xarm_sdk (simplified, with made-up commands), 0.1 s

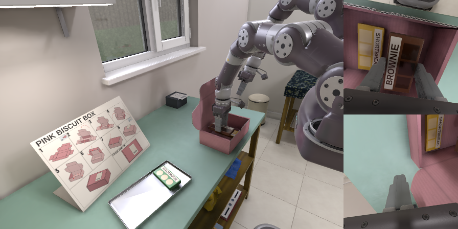R 471 -332 179, 26 20 -95, 1 98 21, 0. L 458 -90 89, -1 2 -100, 1 100 2, 56. Base. Camera 115 655 600, 59 -66 -47, -77 -63 -8
right.set_servo_cartesian([470.6, -331.6, 179.4, 167.3, 14.4, 176.4])
right.set_gripper_position(0)
left.set_servo_cartesian([458.4, -90.0, 89.2, 179.1, -0.7, 179.3])
left.set_gripper_position(508)
base.move(0.0, 0.0, 0.0)

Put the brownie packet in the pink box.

right.set_servo_cartesian([470.8, -331.0, 179.5, 167.3, 14.3, 176.5])
right.set_gripper_position(17)
left.set_servo_cartesian([459.0, -91.5, 40.1, 179.7, -0.4, 179.2])
left.set_gripper_position(496)
